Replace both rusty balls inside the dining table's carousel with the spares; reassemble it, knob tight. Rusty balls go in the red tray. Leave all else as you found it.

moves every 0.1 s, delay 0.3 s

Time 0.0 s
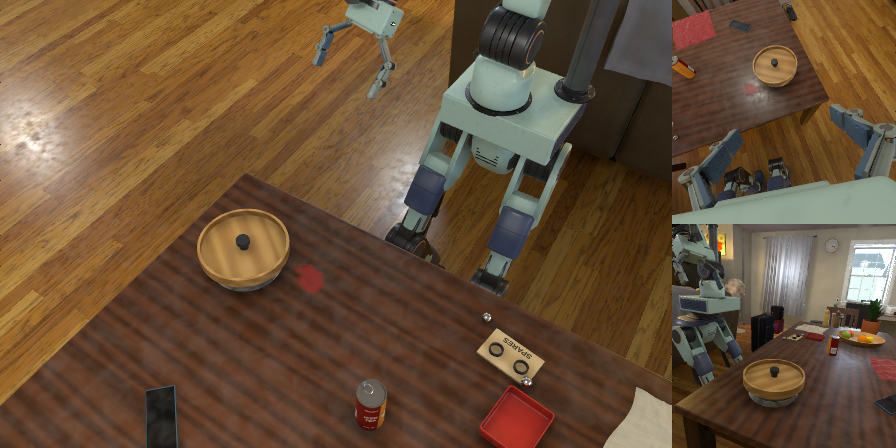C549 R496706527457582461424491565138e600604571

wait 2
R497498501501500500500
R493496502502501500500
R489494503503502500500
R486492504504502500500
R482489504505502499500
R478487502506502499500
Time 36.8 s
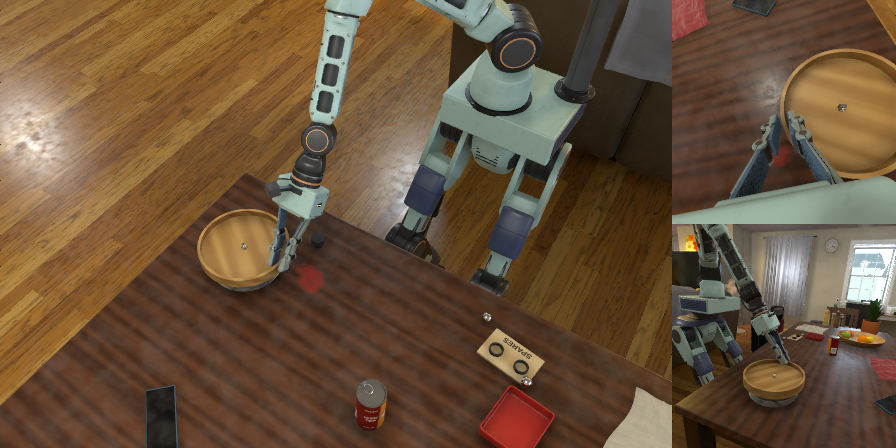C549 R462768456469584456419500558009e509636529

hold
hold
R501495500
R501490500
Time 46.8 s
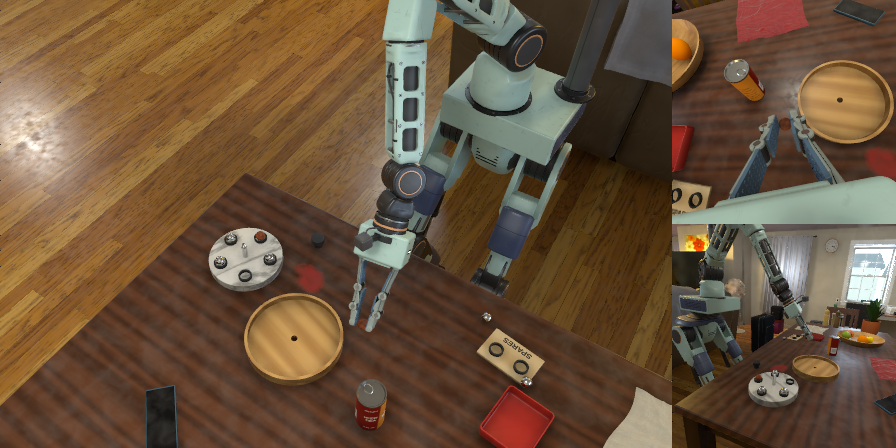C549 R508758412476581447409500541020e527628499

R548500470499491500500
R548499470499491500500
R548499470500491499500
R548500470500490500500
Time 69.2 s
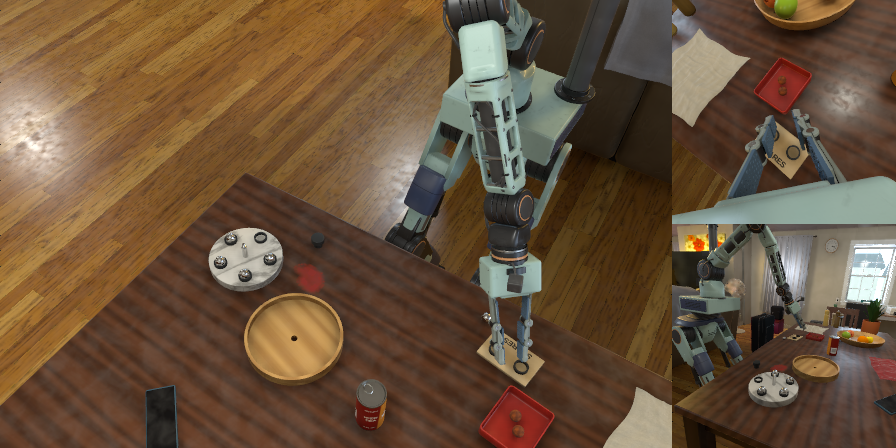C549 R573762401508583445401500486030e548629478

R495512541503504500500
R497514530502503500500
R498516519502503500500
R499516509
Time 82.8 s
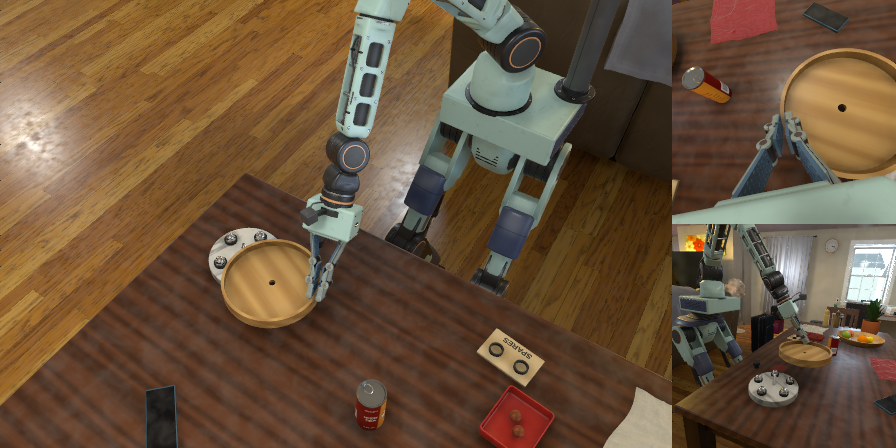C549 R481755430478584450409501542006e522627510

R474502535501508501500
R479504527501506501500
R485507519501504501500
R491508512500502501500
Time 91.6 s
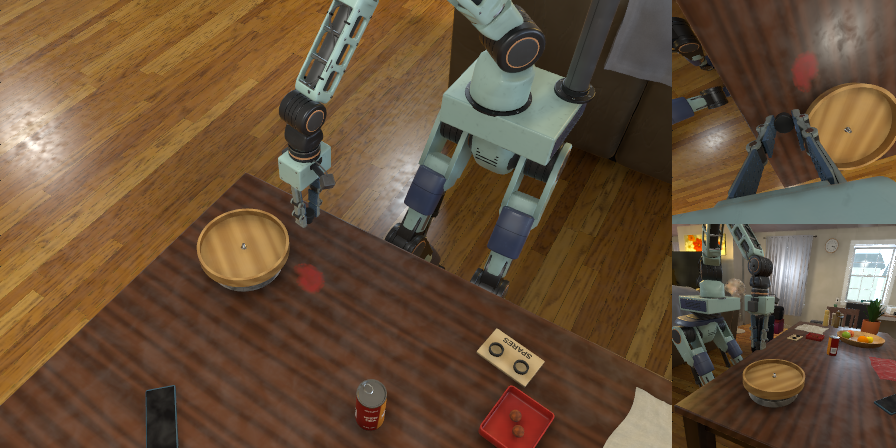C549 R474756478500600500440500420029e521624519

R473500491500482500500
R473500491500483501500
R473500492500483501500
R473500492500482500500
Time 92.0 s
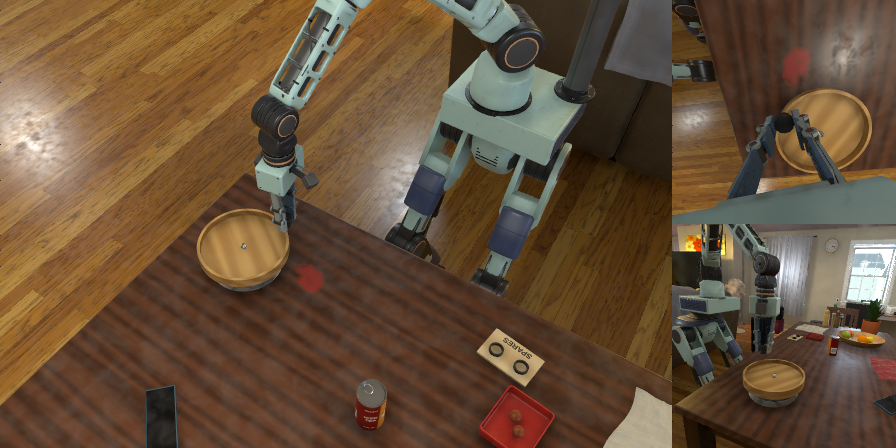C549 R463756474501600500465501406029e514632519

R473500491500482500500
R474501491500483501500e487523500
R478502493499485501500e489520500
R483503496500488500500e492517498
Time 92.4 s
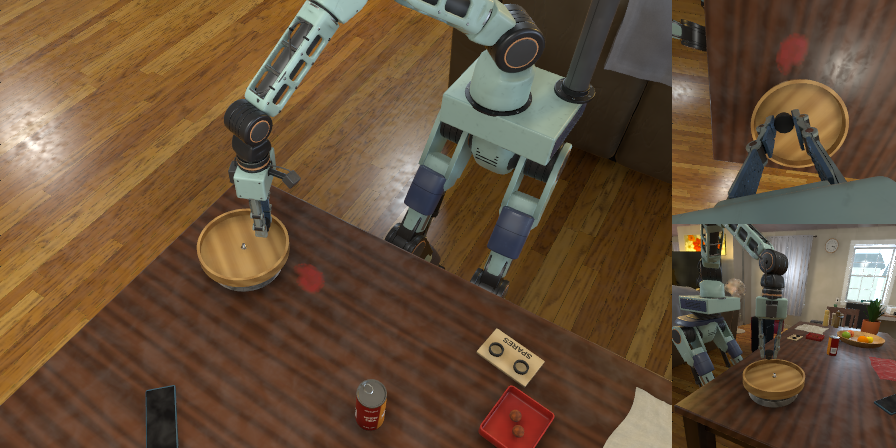C549 R452756471501600500488500401029e509639519

R489503496500491500500
R493505496500493501500
R497505498500496501500
R499505499500495500500
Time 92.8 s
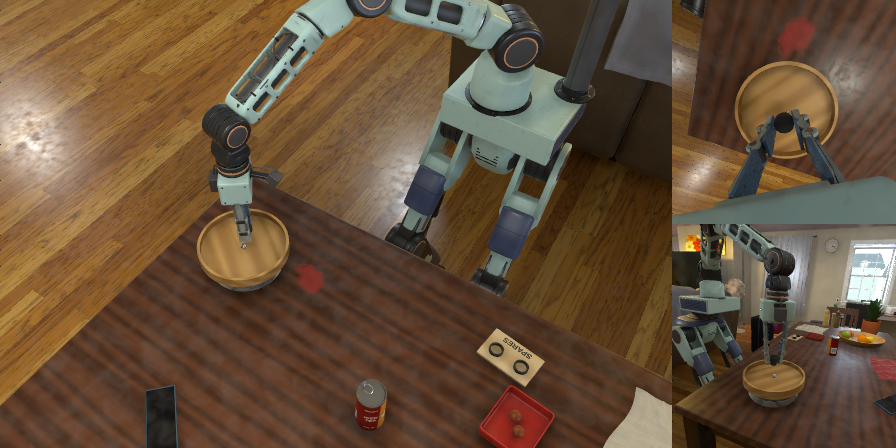C549 R443757468501600500509500400029e504648518

R499503500500483500500
R500502501500468500500
R500502501500457500500
R500502500500450500500
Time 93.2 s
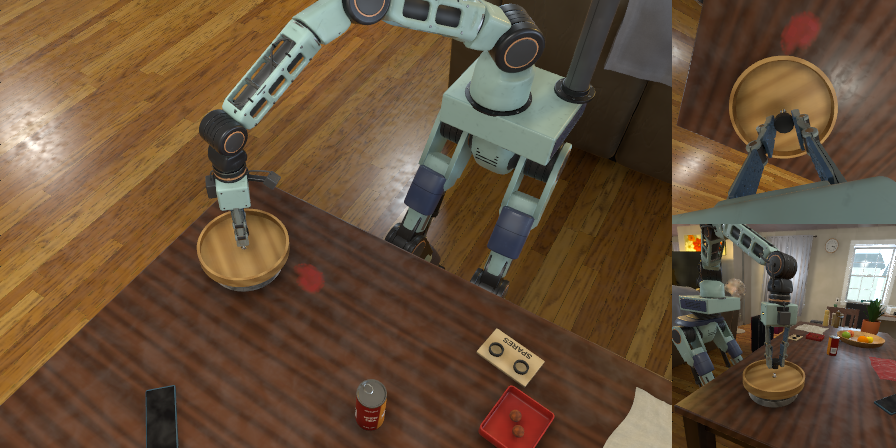C549 R442759467500600500520500402029e503651517

R500502500501447499500e494510511
R501502500501447499500
R499503501500446500500
R500502500500447500500
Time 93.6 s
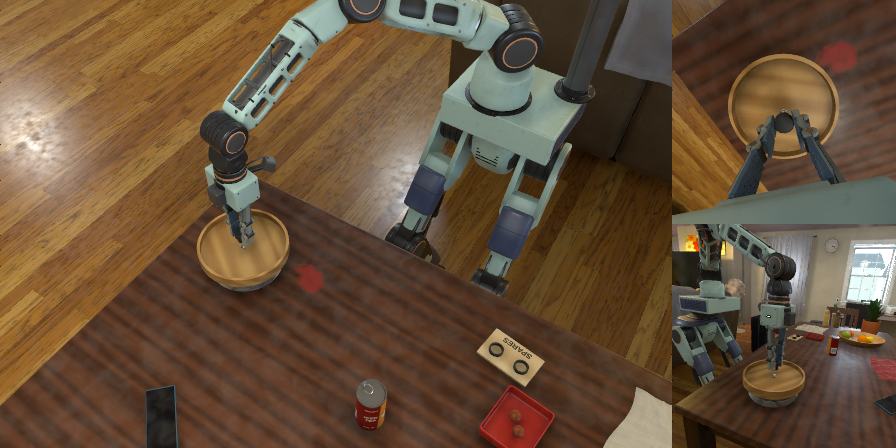C549 R442760467500600500578500437029e502653520

R500502500500447500500
R500502500501447500500e495511508
R500502501501455499500
R500502500500466499500
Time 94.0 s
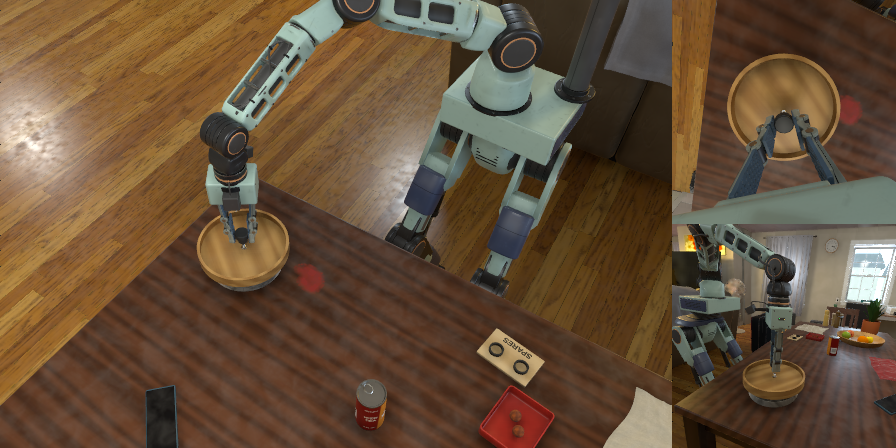C549 R442761467500600500599500513029e499657525

R500501500500481500500
hold
R500500500500499500500
hold
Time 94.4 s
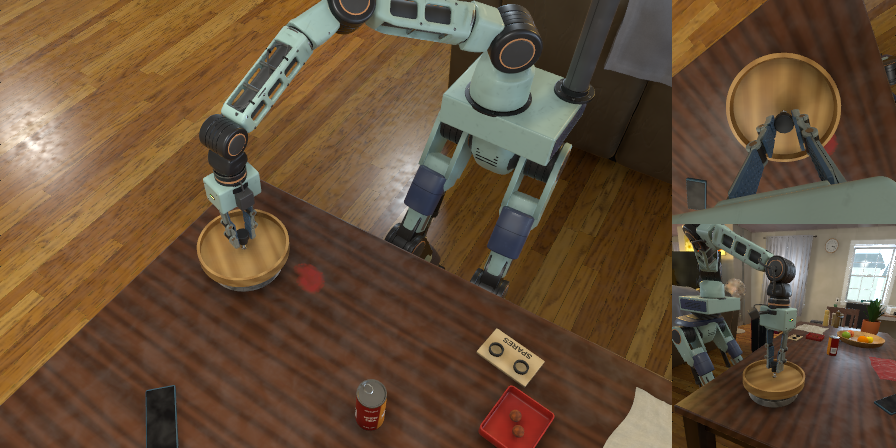C549 R442762467501600500574500568029e498661527

hold
R500503500
R500506500
R500507500
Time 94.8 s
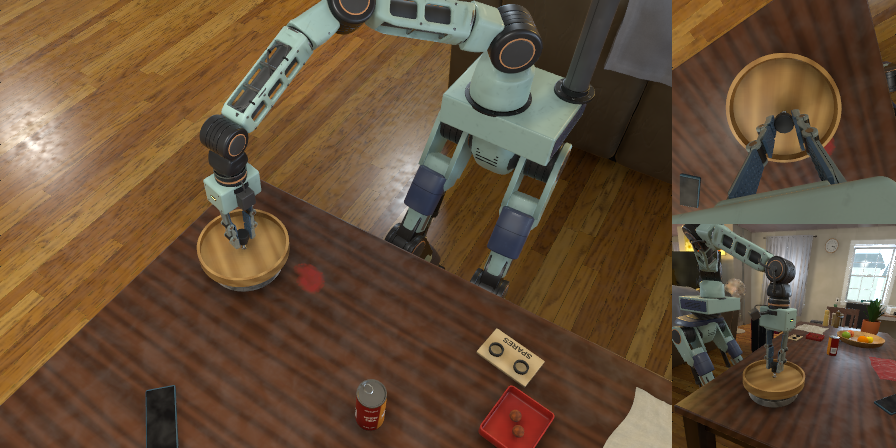C549 R442762467500600500572500569029e498661527

R500507500
R500506500
R500505500
R500503500
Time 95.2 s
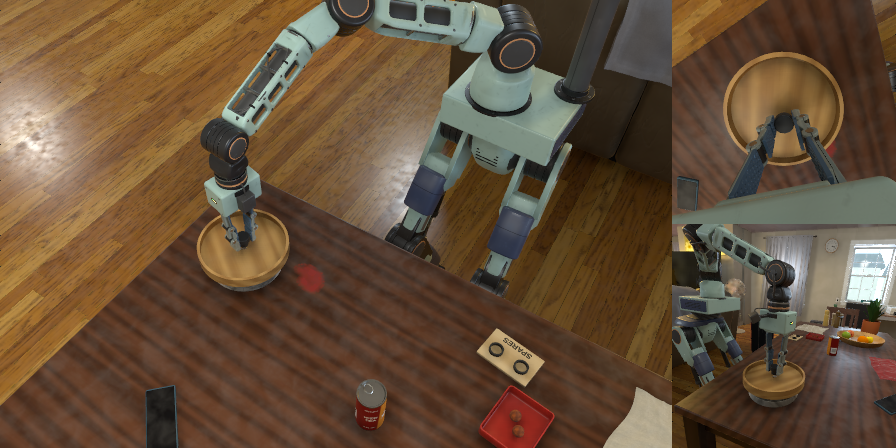C549 R442764467500600500572500569029e498662527

hold
hold
R500502500500512501500
R500502500500526501500
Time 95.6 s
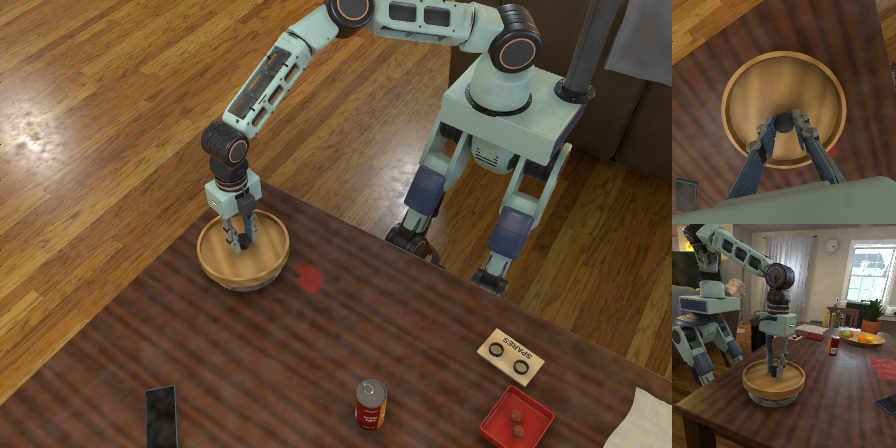C549 R442766467501600500572500569029e497663527

R500503500500539501500
R500502500499549501500e501495496
R500502500499553501500
R500502500500553501500
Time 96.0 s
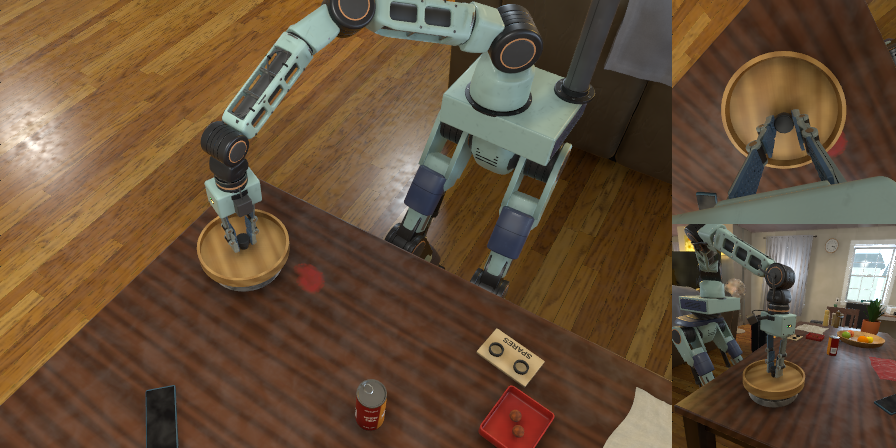C549 R442766467501600500588499548029e498662526

R500502500500554501500
R500502500500555502500
R500502499500555502500e505491491
R500502499500554502500
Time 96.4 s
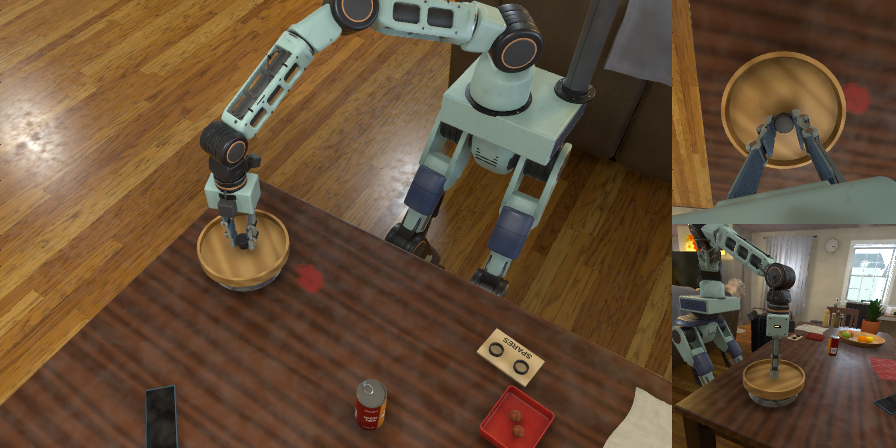C549 R442766467501600500596499472029e499660523

R500502499500554501500
R500502499500554501500
R500501499501553501500e505495489
R500501499500553501500
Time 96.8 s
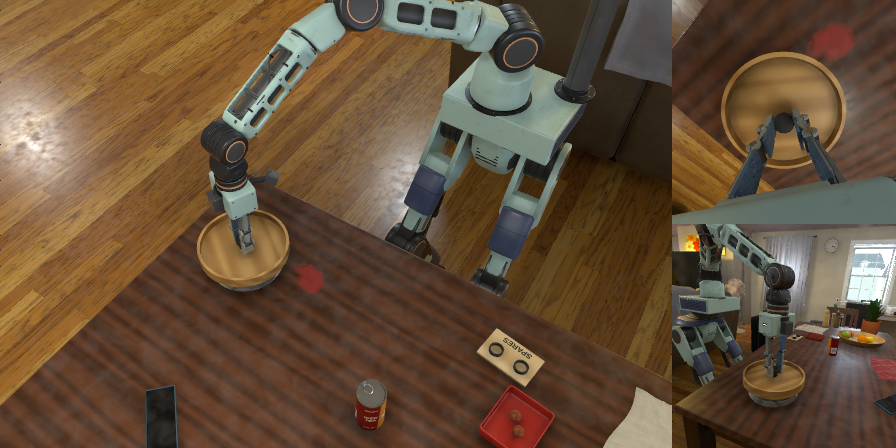C549 R442766468501600499544499410029e501657519

R501501499500554501500
R501501499500554500500
R501501499500554500500
R501501499500553501500
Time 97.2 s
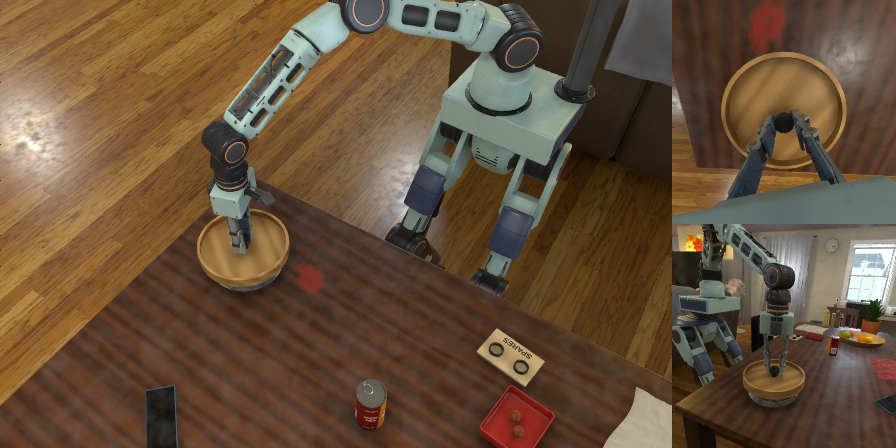C549 R442766468500600499456500410029e503653513

R501501498500553501500e505498489
R501501498500552500500
R501501498500553501500
R501501498500553501500
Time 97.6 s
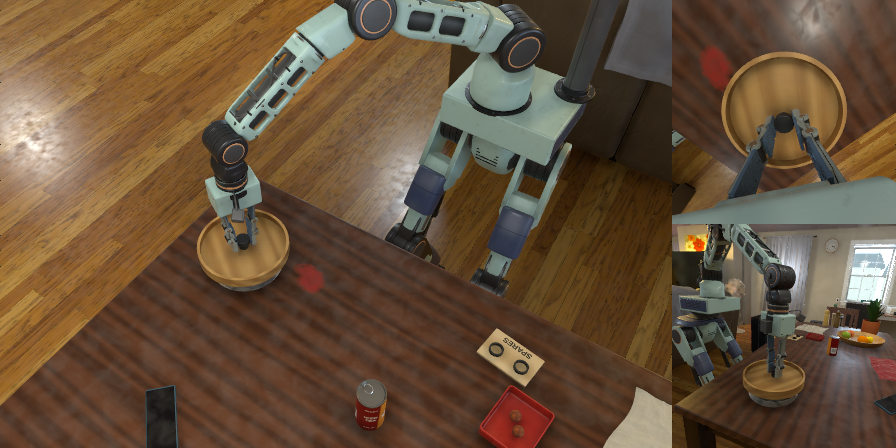C549 R441766468500600500408500461029e505652509

R501501498500553501500
R501500498500551501500
R501500498500540501500
R501500498500528501513
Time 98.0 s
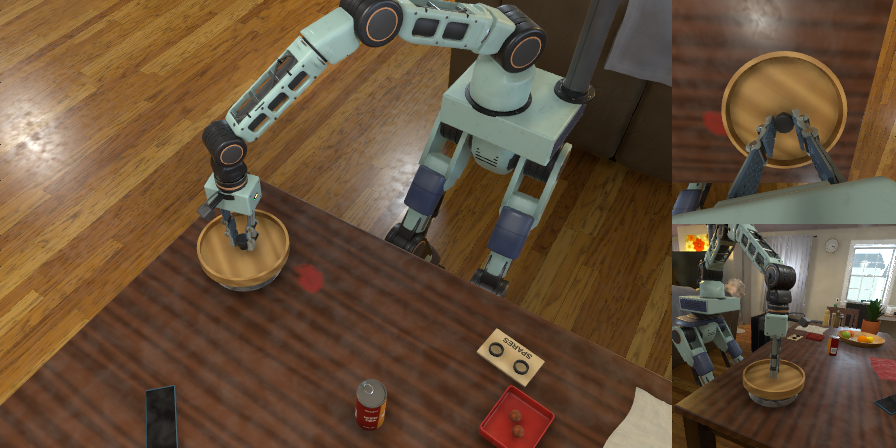C549 R441766468501600500409501541029e508652504

R501500498500515501500e506499489
R501499498500502501500
R501499499500483500500e503499496
R500499501500466500500
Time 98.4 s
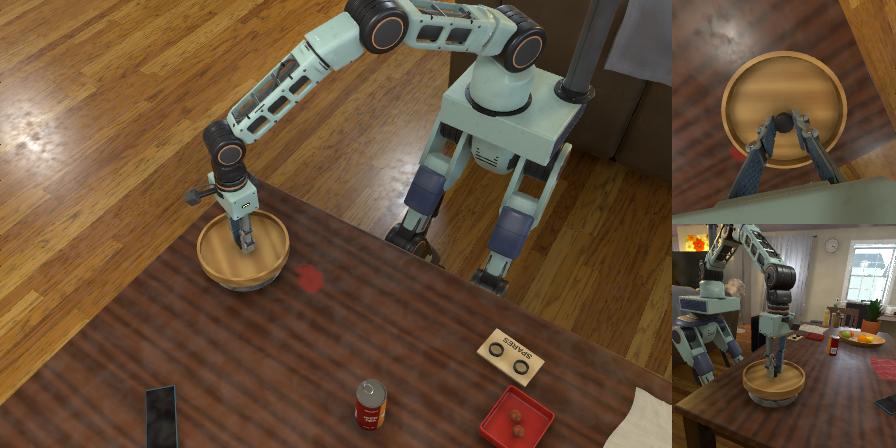C549 R441766468501600500443501582032e510652499

R499500500500456500500
R499500501500450500500
R500500501501448500500
R500500500501448500500
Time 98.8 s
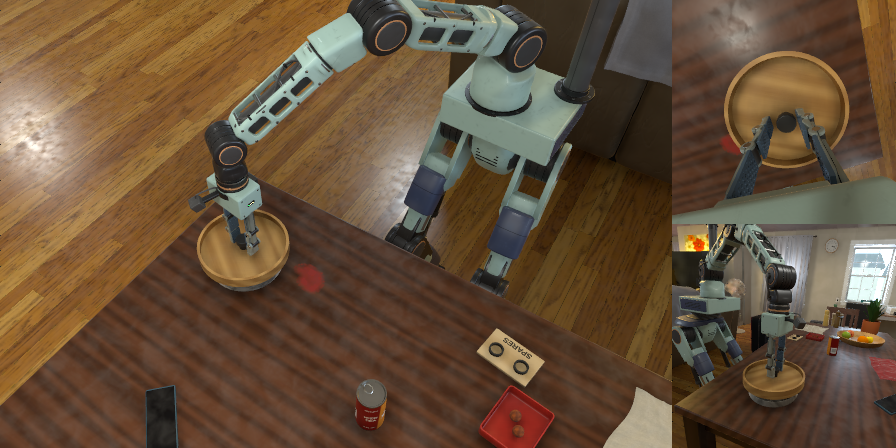C549 R442766467500600499419501559042e511651497

R500500499500449500500
R499500501500449500500e492501515
R500500501500449499500
R500500500500449499500
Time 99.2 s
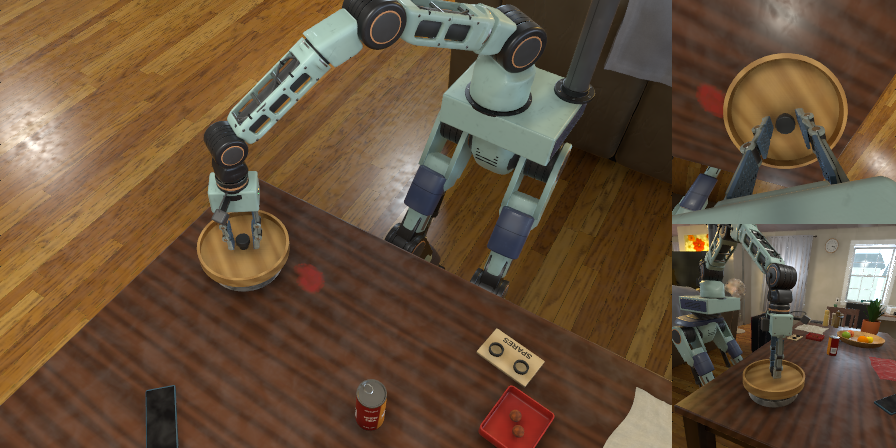C549 R442766467500600500401500485042e509651502

R500500500500449500500
R500500501500449500500
R500501500501449500500
R500501500501449500500e492506512
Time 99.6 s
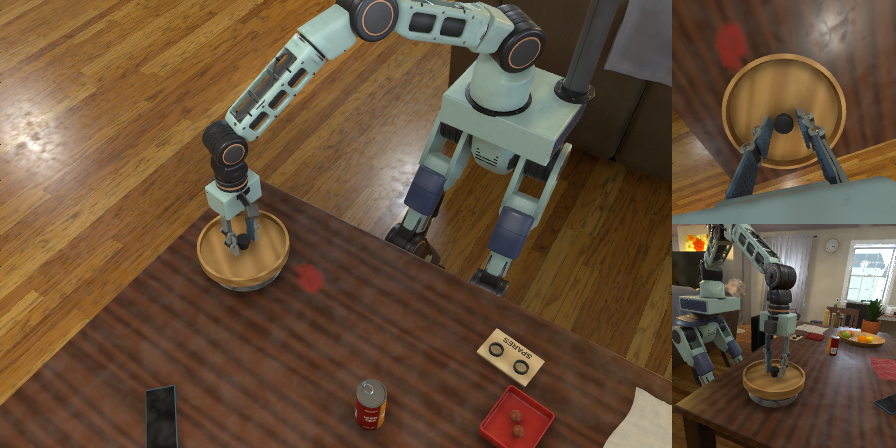C549 R442766467500600500441500420042e506652508

R500500500500448499500
R499500501500449499500
R500501500500449500500
R500501500501449500500
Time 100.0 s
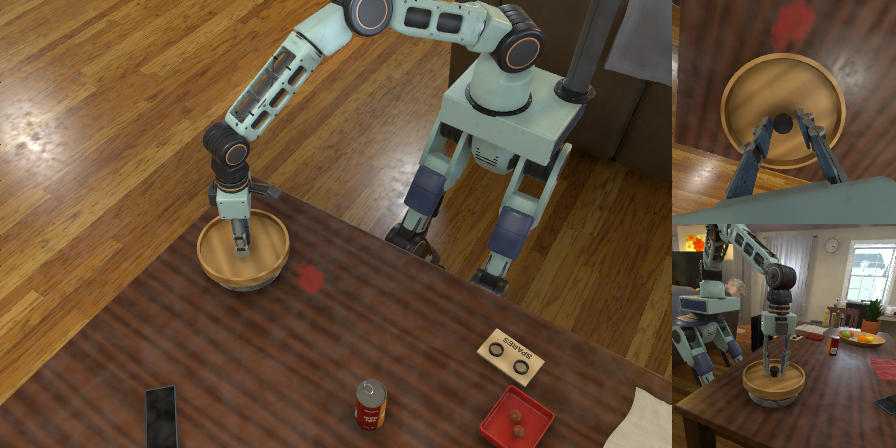C549 R442766467500600500515500401042e504653512

R500500500501449500500
R500500500500449499500
R500500500500449499500e494509513
R500500501501448500500
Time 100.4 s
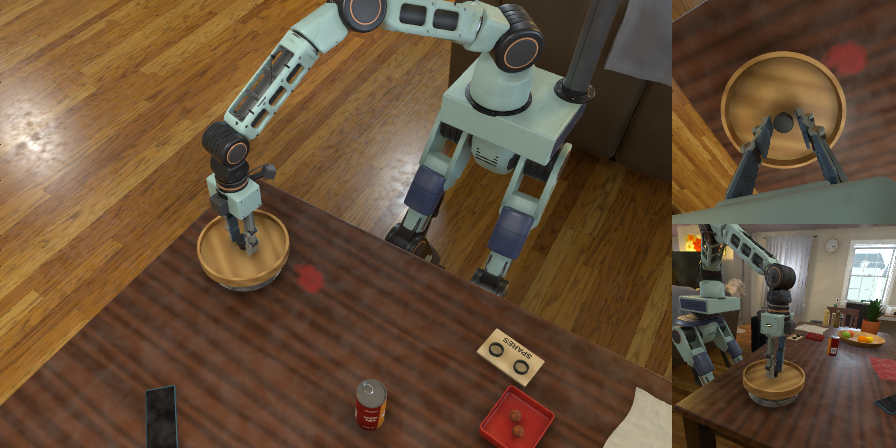C549 R442766467500600500580500440042e502655517

R500500500500448500500
R500500500500449499500
R500501501501449500500
R500500500500449500500
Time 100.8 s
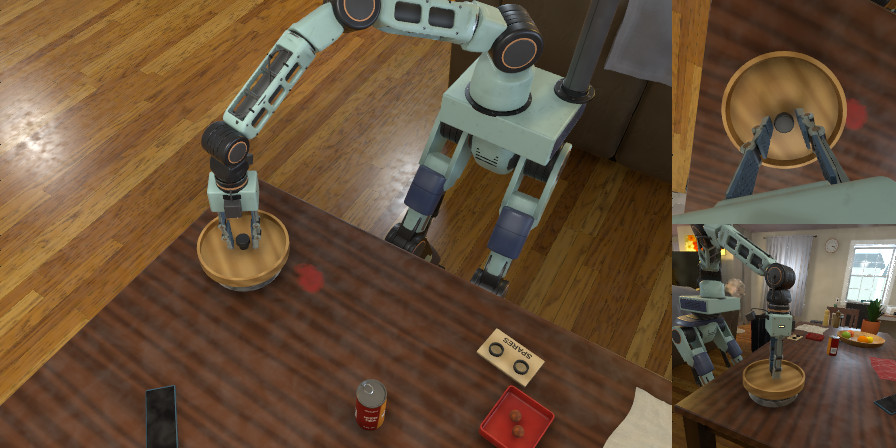C549 R442766467500600500599500515042e500658522

R500500500500449499500e496509509
R499501501501449500500
R500501500500449500500
R501500499500450499500e497509507
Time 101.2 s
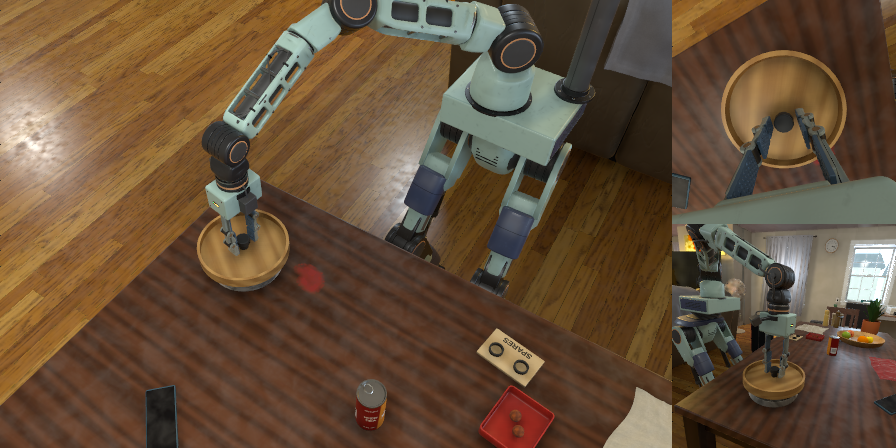C549 R442766467501600500552500585042e498662526

R500500500500455500500
R500500500500463500500e496510507
R500500500500478500500
hold
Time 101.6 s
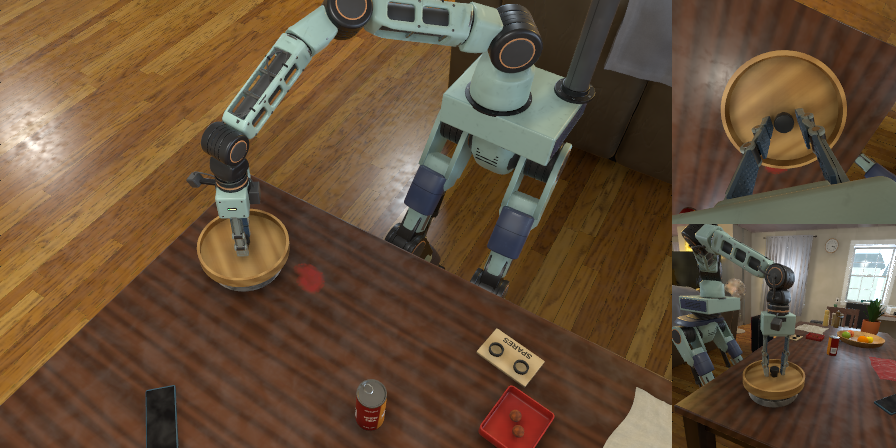C549 R442766467501600500488501599042e497664528

hold
R501500500500500500478
hold
R500500500
